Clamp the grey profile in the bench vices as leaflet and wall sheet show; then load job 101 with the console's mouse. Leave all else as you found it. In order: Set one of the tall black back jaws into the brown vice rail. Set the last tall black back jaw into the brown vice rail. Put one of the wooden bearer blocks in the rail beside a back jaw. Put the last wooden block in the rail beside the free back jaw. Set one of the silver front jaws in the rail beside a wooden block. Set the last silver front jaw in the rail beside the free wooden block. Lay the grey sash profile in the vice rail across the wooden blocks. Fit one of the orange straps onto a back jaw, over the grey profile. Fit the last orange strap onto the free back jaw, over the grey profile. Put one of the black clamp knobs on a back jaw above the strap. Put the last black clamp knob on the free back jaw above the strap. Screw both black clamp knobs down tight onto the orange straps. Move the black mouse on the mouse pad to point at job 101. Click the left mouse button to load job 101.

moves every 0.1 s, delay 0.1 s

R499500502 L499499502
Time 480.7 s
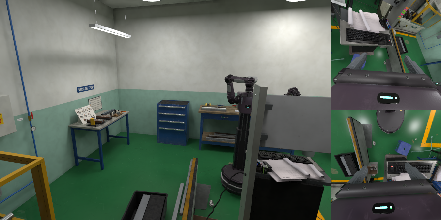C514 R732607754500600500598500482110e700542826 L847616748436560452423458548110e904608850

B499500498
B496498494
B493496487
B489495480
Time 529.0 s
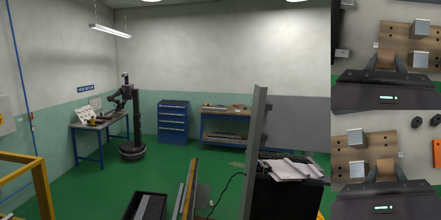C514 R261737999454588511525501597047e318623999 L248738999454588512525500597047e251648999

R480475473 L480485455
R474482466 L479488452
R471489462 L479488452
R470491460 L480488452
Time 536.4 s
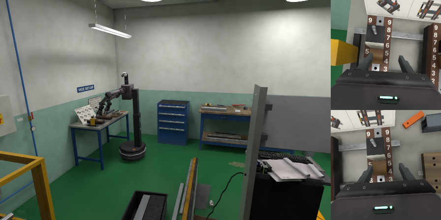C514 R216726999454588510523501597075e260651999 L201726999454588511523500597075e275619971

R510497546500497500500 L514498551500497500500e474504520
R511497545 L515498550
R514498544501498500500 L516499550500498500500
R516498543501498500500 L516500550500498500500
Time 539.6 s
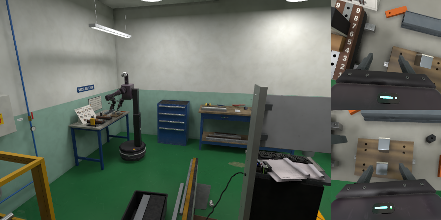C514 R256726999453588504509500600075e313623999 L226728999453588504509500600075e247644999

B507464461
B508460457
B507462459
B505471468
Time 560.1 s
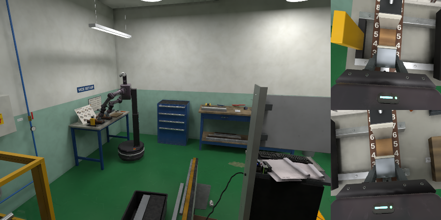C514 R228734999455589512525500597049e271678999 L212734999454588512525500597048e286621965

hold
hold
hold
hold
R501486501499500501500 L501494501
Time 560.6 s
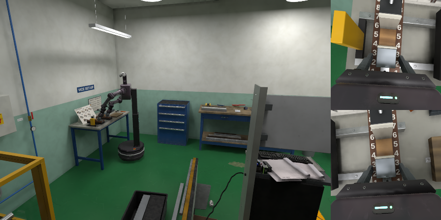C514 R228734999455589512525500597075e271678999 L212734999454588512525500597075e286621965

R501472503499500501515 L501488501
R500468510500498500500 L502483501
R497470519500495500500 L502480500
R492480531500489501500 L502478502
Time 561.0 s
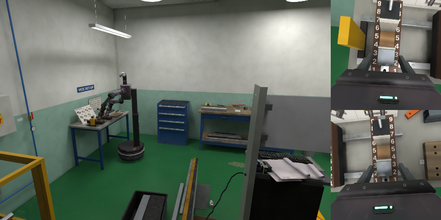C514 R227723999454589510522501597077e278681999 L212729999454588512525500597075e288620963

R488491542500484501500 L503478503500501500500
R487497548500482501500 L503477504
R486500550500482501500 L504474505500501501500
R486500550500482500500e480456571 L506473505500502501500
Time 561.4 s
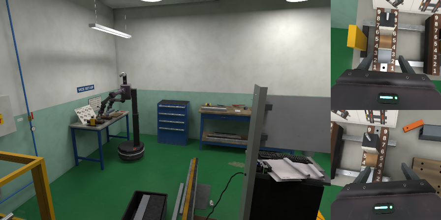C514 R222719999452588498498501600090e282679999 L213719999454588512526500597075e293616961

R488501550500482500500e491448569 L507473505
R489503550500482500500e504447562 L507473504500502500500
R488503550500482500500 L507474504
R488504549499482500500 L506474505500501501500
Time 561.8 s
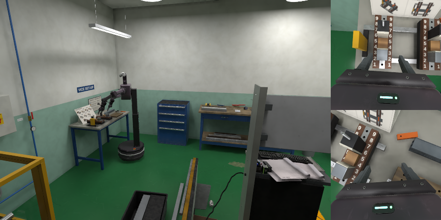C514 R216720999454588486471500596090e278657999 L215707999454588514529500596075e299613959

R488505550499481501500 L505474505500502501500
R488506550499481501500 L505474504
R488507549499482501500 L506474504500501500500
R489509549500482501500 L506474504500502500500
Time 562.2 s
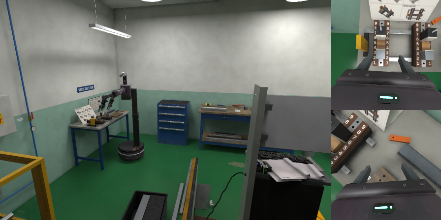C514 R210723999460587472445501583090e285638999 L218695999453587515530500595075e304611958

R489510549500482500500 L506474504500502501500
R489511548499483500500 L506477504500502501500
R490512547500483501500 L505481503501502500500
R490513548500482501500 L504487502
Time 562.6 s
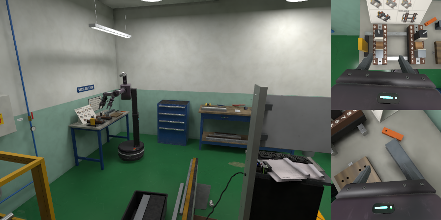C514 R205728999468587462424501565090e288631999 L220684999453587516533501594075e308610957

R490514548500482500500 L504493502
R490514547500482500500 L503500501
R491514544500483500500 L501504500
R493512538500485500500e463508480
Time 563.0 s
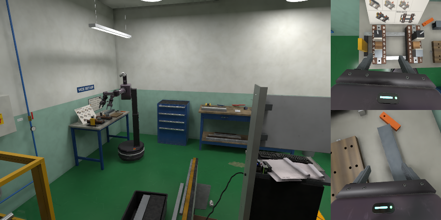C514 R200734999480586454409501542090e282635999 L221682999453587517534500594075e310610957

R495511530500488500500e460501478 L501502499
R495511521501493501500e469500481 L502501499
R498512512e480503485
R501509505e490504491 L502500499
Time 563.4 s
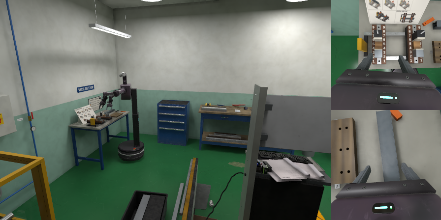C514 R197740999487586451404501527090e267637999 L221684999453587517534500594075e310610957

R502504501e495502495
R501502500e497501497 L502501500
Re497500498 L501501500
R501500499
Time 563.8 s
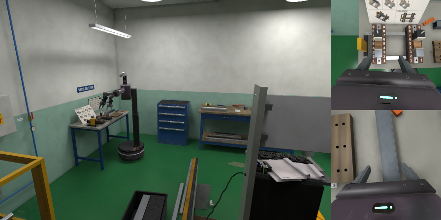C514 R197742999486586451404500527090e264638999 L221684999453587517534500594075e310610957

hold
hold
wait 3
L501500499
R502498498 L502500498
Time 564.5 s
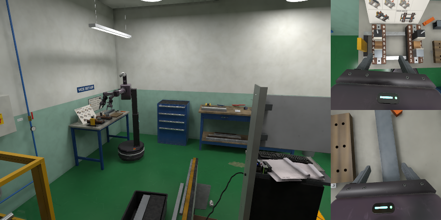C514 R197743999486586451404500528090e264638999 L221684999453587517534500594075e309610957

L502500498
hold
hold
R495503497500497500500
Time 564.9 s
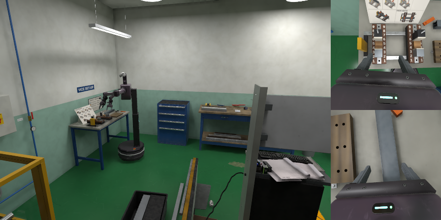C514 R197742999486586451404500528090e265638999 L221684999453587517534500594075e310610957

R490507495500495500500e475507475
R491510495e480507478
R497512498e489509484
R501514499e493511486
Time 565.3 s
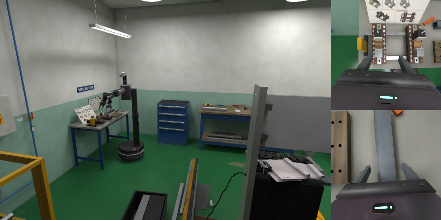C514 R194746999489586451403501523090e258640999 L221684999453587517534500594075e310610957

R502515500e494512486
R502514500e495513485
R502513500e496514485
R501508499
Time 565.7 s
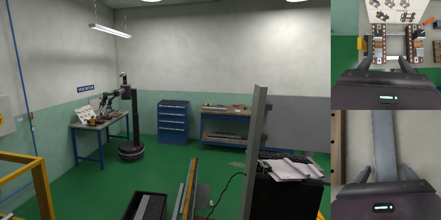C514 R194753999489586451403501523090e256645999 L221684999453587517534500594075e310610957

hold
hold
R503499500500500500460
R503499500500500500460
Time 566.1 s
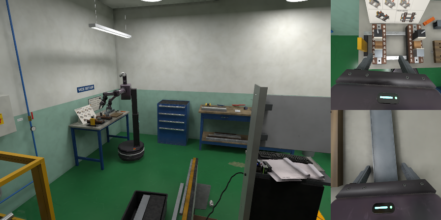C514 R193755999489586451403500523090e255647999 L221684999453587517534500594075e310610957

R502498499500500501460
hold
hold
R501499499500500500460
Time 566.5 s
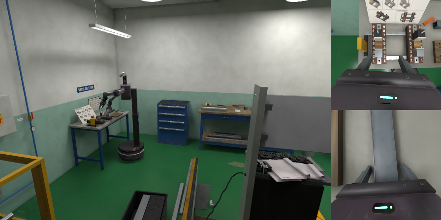C514 R194755999488586451403500523076e256647999 L221684999453587517534500594075e310610957

R501499499500500500460
R502499499501500500460
R502499499501500500490
R502499499500500500490
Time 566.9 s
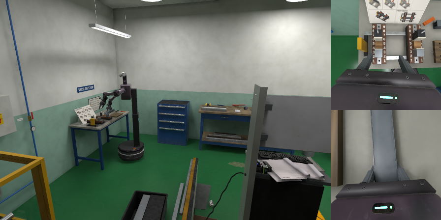C514 R193755999488586451403500523055e256647999 L221684999453587517534500594075e310610957

R502499499500500500490
hold
hold
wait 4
R501484499e503482517
